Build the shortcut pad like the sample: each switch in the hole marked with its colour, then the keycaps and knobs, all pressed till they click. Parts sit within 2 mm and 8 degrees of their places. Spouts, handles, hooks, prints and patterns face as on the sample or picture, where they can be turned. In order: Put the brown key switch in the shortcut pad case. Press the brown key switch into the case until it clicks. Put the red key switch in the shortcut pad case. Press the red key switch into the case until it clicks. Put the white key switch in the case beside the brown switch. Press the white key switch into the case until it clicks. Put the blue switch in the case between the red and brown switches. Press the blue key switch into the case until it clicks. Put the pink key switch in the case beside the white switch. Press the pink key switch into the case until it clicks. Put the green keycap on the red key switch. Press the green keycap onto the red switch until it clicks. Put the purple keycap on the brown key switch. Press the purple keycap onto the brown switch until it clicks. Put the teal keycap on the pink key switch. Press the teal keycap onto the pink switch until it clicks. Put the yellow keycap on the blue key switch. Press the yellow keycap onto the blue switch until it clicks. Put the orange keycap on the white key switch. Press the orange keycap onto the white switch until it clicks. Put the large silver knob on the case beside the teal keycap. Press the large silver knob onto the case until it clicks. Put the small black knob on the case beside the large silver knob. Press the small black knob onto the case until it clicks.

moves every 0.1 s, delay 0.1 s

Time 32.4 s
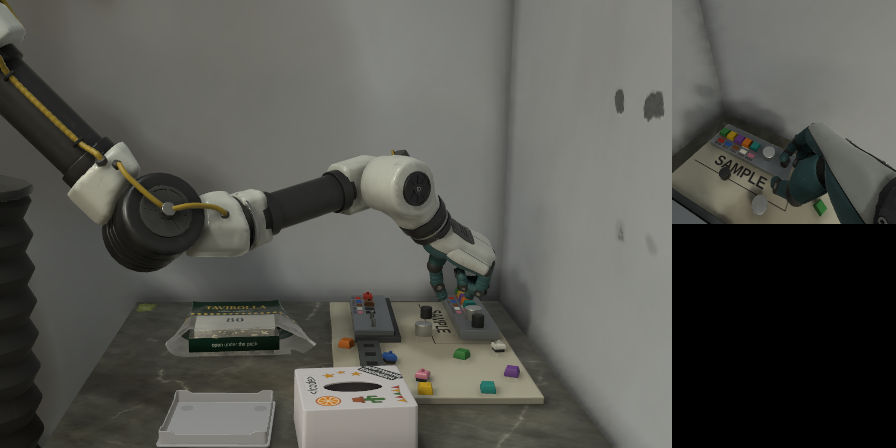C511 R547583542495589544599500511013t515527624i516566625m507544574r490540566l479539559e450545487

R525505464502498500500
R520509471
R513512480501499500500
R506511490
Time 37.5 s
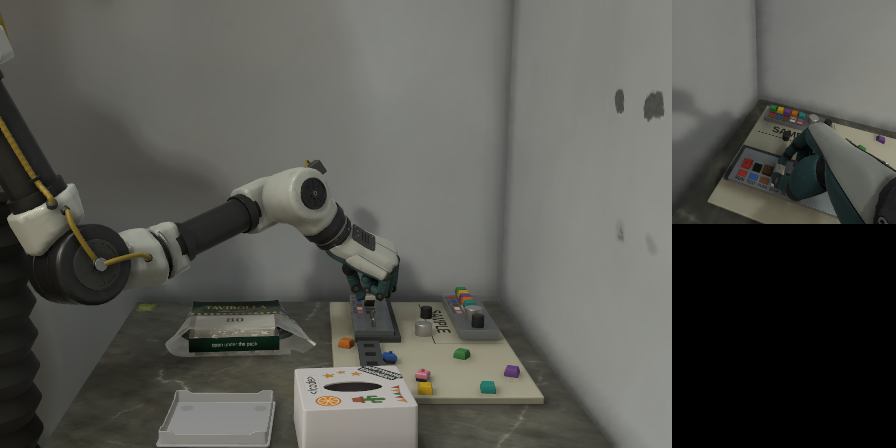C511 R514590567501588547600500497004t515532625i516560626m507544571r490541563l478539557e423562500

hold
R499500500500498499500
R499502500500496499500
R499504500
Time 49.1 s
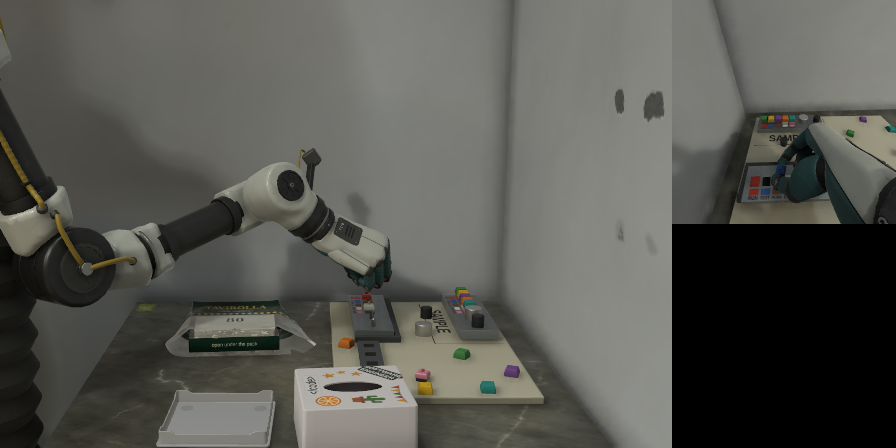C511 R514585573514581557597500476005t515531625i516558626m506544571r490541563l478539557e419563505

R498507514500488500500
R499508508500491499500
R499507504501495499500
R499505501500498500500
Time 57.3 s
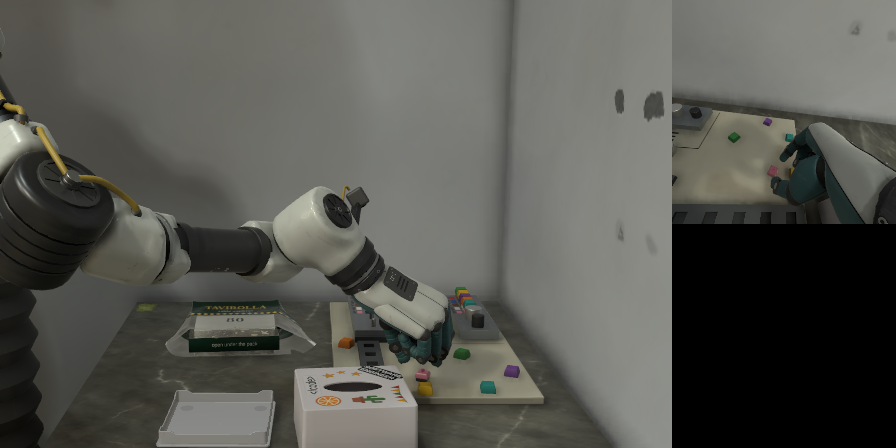C511 R527591502512591538595500470013t514527624i515566626m506544574r490540566l478539559e434537440

R502508506
R502509505
R501507504
R500506502
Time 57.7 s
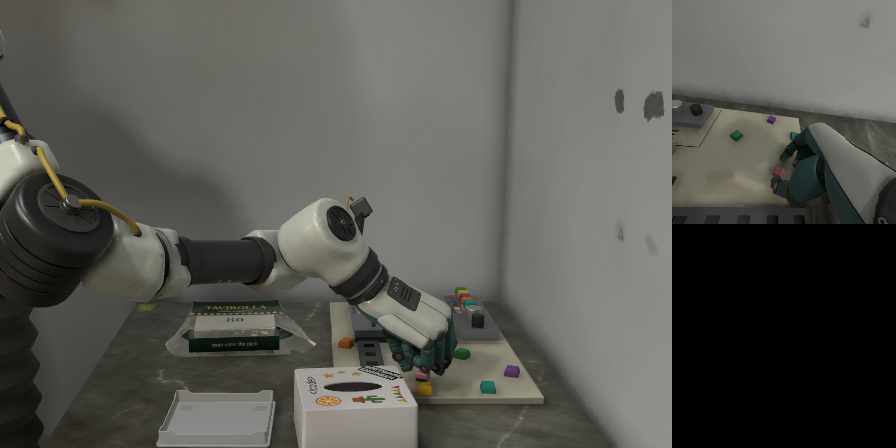C511 R528595504512591539595500470013t514527624i515566626m506544574r490540566l478539559e433543445

hold
R499500500
hold
Rt500505500i500494500
Rt500505500
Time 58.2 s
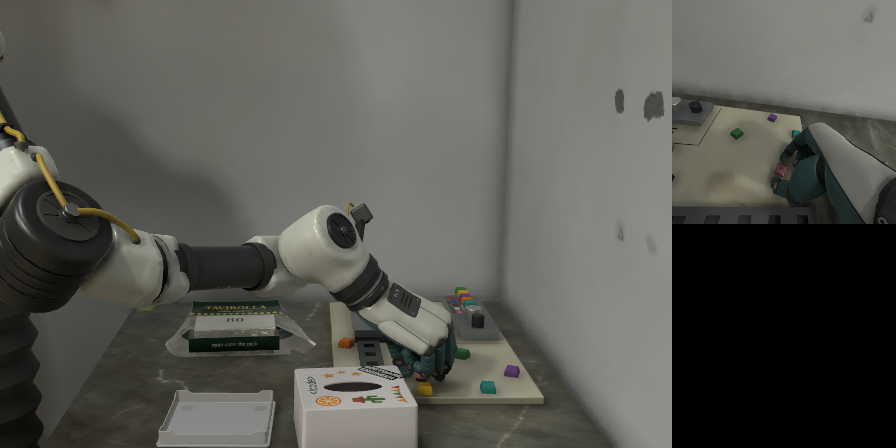C511 R528596504512591539595500470012t515528624i515565626m506544574r490540566l478539559e432544446

R499499500t500505500i500494500
Rt500505500i501494500
Rt500505500i501494500
Rt500503499i500496499
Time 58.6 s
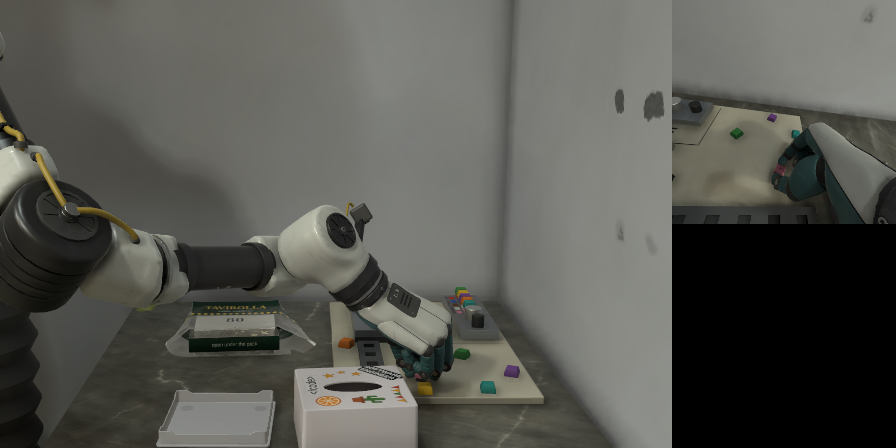C511 R528596504512591539595500470005t515532625i516559627m506544574r490540566l478539559e432544445

Ri500496498m500500498r500500499l501500499
Rr500500498l501500498
Rm500500497r500501497
Ri500498499
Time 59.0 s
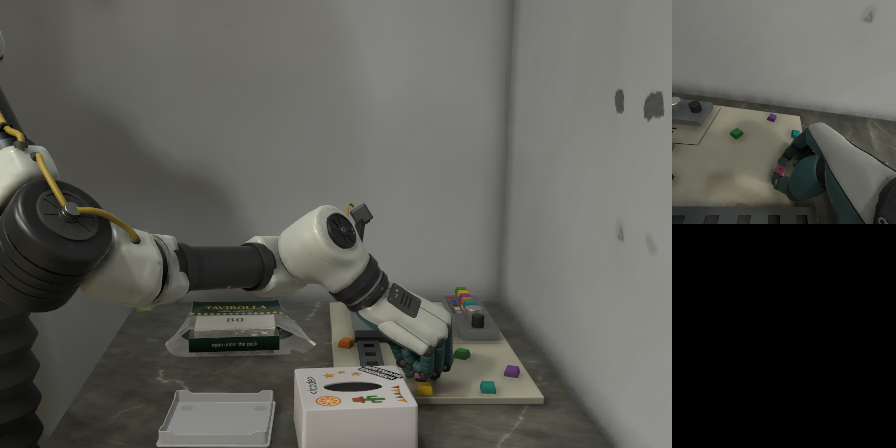C511 R528596504512591539595500470005t515531624i516559626m506544572r490540564l479539558e432544445

hold
hold
R499496501
R499492501
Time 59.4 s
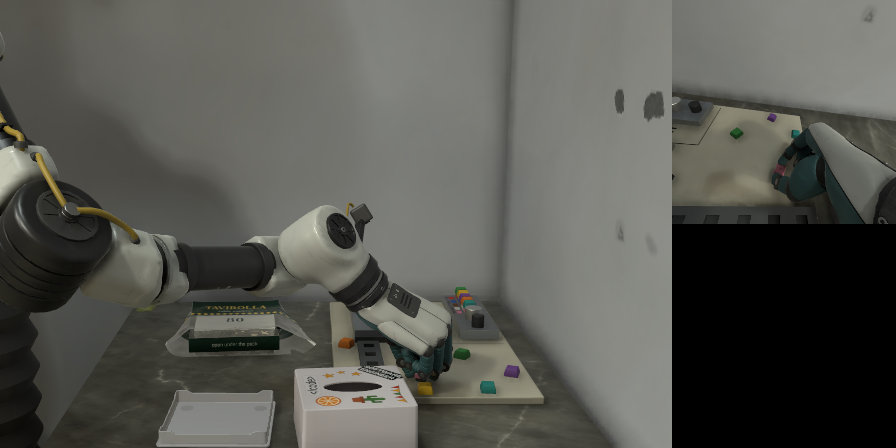C511 R528596504512591539595500470005t515532624i516559625m506544571r490541563l479539557e432543445

R499484504501499500500
R497476510501497500500
R495473521500495500500
R491477534500494500500
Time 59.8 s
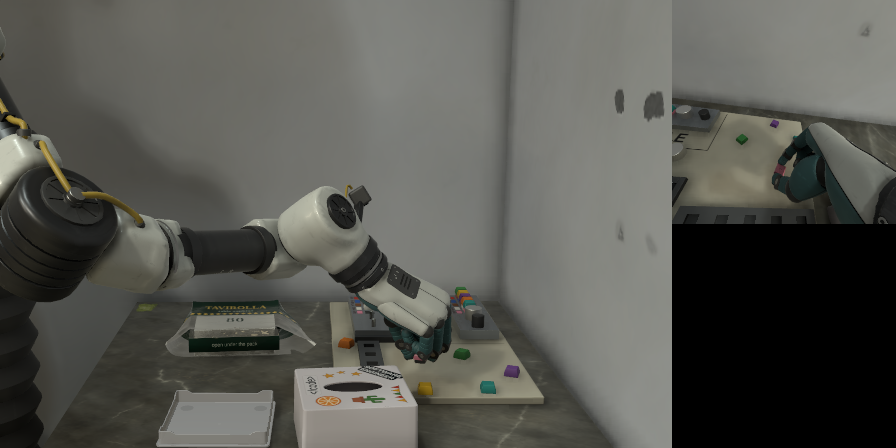C511 R527588508511591540596500473005t515532624i516559625m506544571r490541563l479539557e435540443

R489483546500492500500
R488489551500492500500
R488493553500492500500
R487496552500492500500
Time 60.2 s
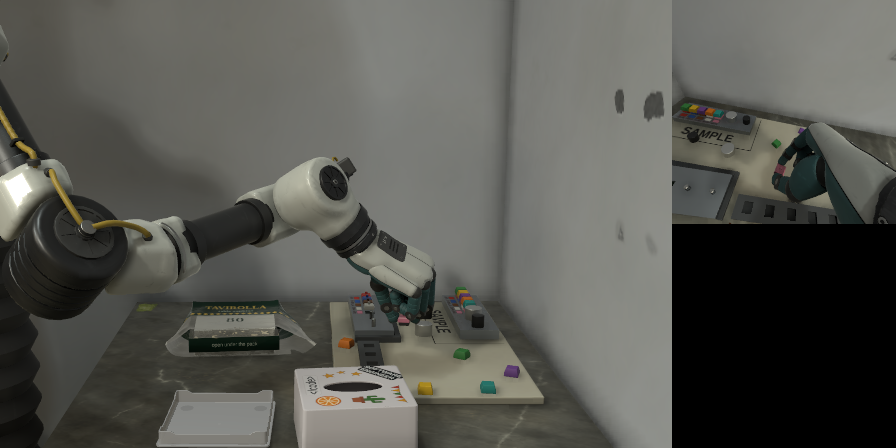C511 R523583528506591541599500484005t515532624i516559625m506544571r490541563l479539557e433552460

R487498552500491500500
R487499551500491500500
R488501550500492499500
R488503548500493499500
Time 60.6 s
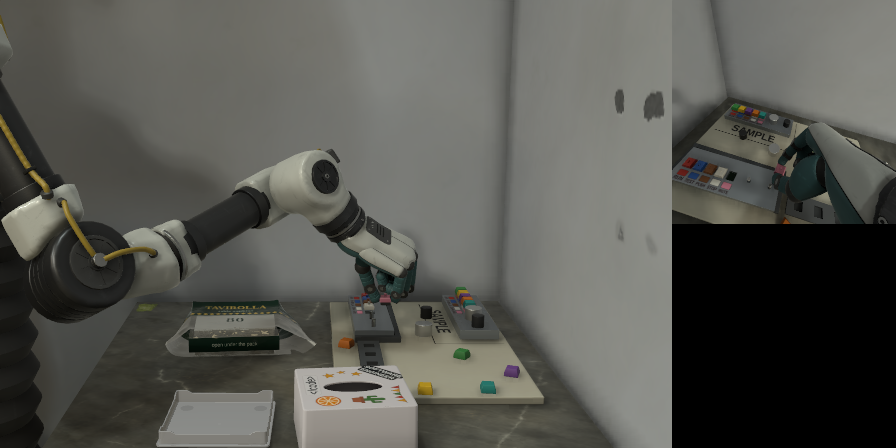C511 R518584549501591541600500496005t515532624i516559625m506544571r490541563l479539557e429560483

R490506540500493500500
R492509530500494500500
R494511518500496500500
R496510508
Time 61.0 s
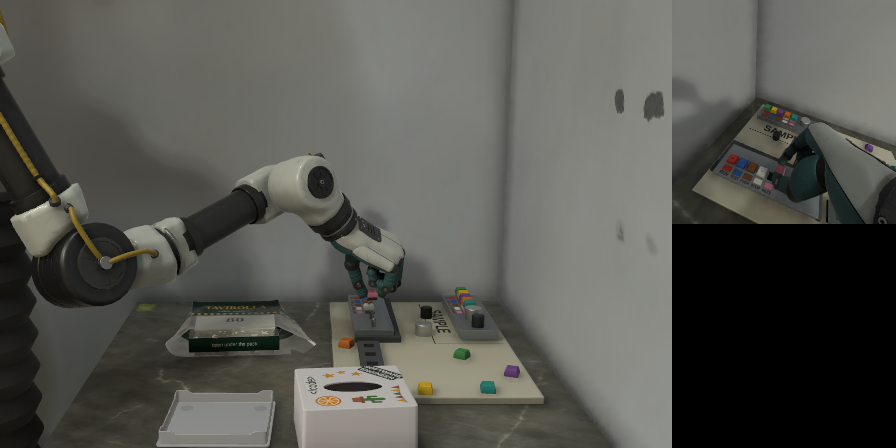C511 R515588562498591540600500504005t515532624i516559625m506544571r490541563l479539557e426561496

R499506502
hold
hold
hold
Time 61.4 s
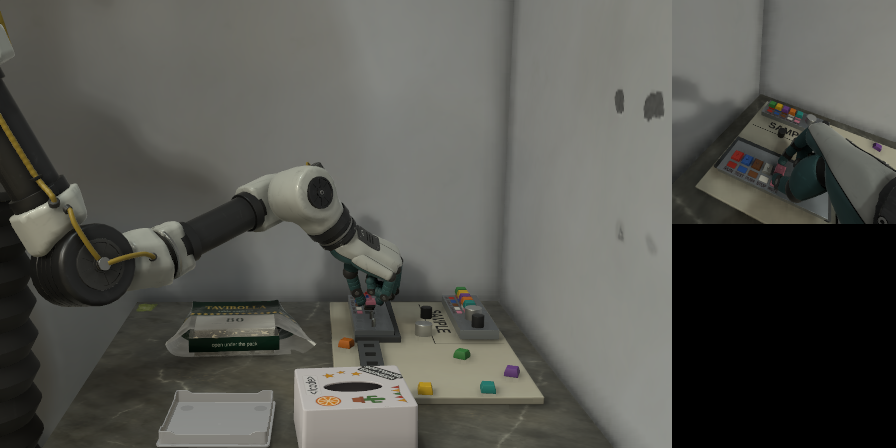C511 R515590563498591541600500505005t515532624i516559625m506544571r490541563l479539557e426561496

hold
hold
R498498500
Rt501503499l500501499
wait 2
R499500500500496500500
R499502500500493499500
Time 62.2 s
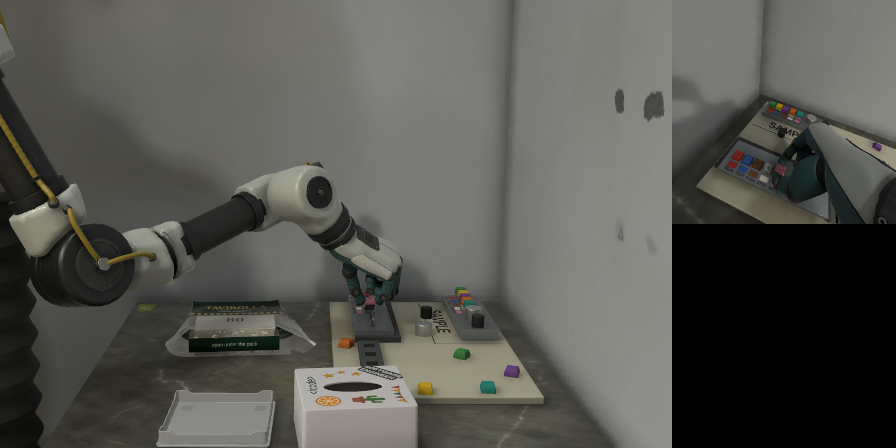C511 R514590563498591541600500505005t515532624i516559625m506544571r490541563l479540556e426561496

R500504499500494499500
R499504499
R499501500
hold
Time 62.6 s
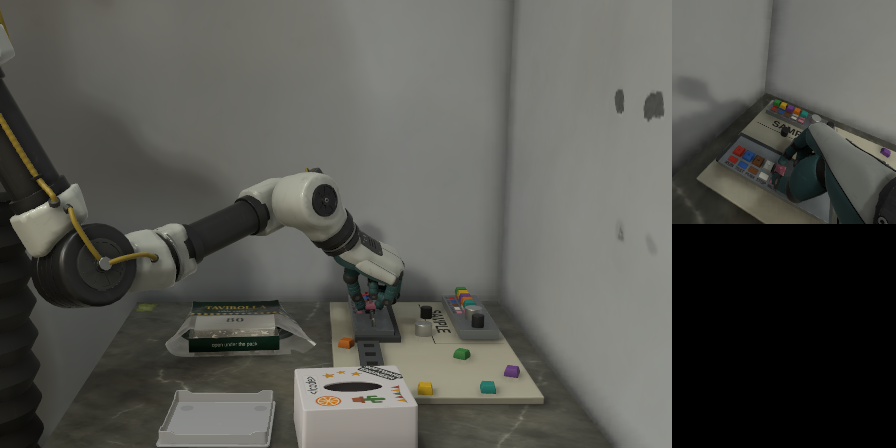C511 R514592563495591541599500512005t515532624i516559625m506544571r490541563l479540556e426561495

Rt500501500i500499500
Rt500499500i500501500
Rt500497500i500503500
Rt500496500i500503500
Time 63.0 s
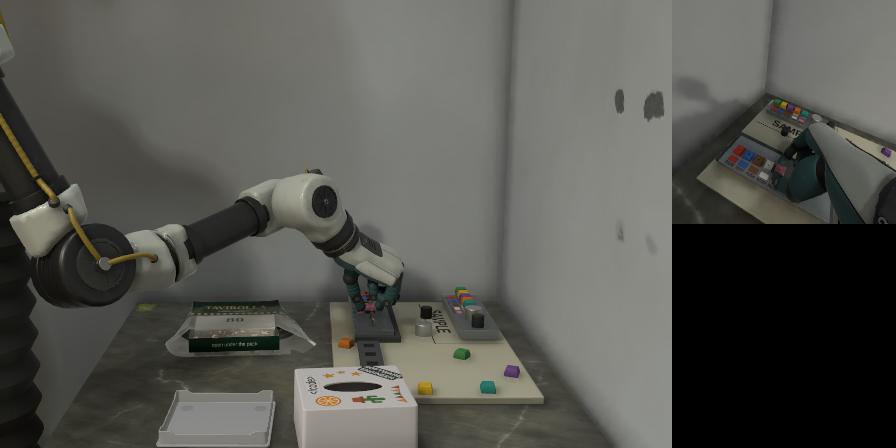C511 R514592563496591540599500512006t515531624i516560626m506544571r490541563l479540556e426561495

Rt500497500
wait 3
Rt500501500i499502500m500500501r500500501l500500501
hold
hold
R499492500t500501500
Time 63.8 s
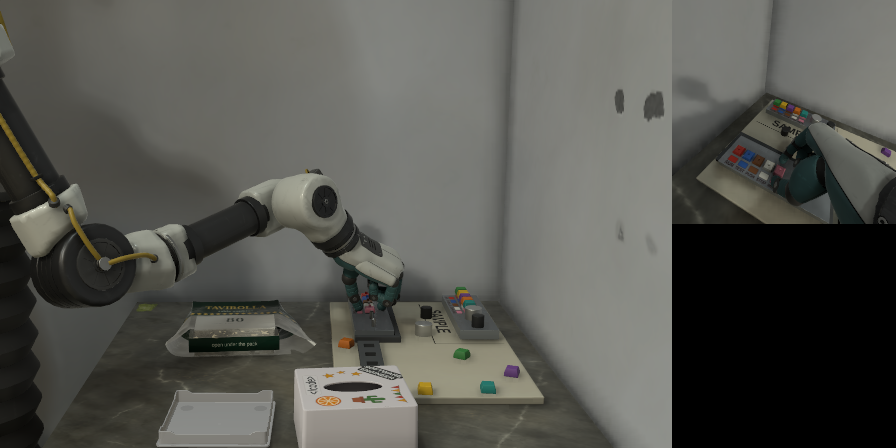C511 R514592563496591540599500512011t515528624i515564626m506544572r490541563l478540557e426561495

R500487500499500500500m500500501r500499501l500499501
R503488501498500500500
R506493501m500500502r500500502
R508497501498500500500l501500501
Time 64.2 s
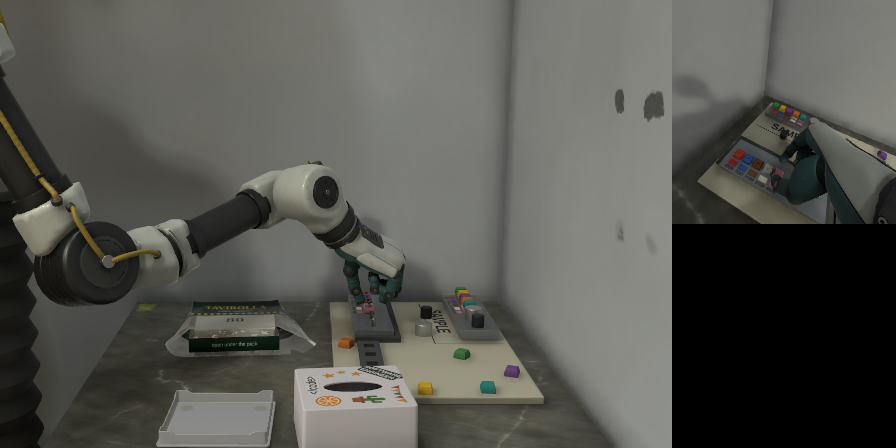C511 R516589563495592539599500512010t515529624i515564626m506544573r490540564l478539558e428560496

R508499501m500499501r500500501
R504502500
R500506499
R498508499
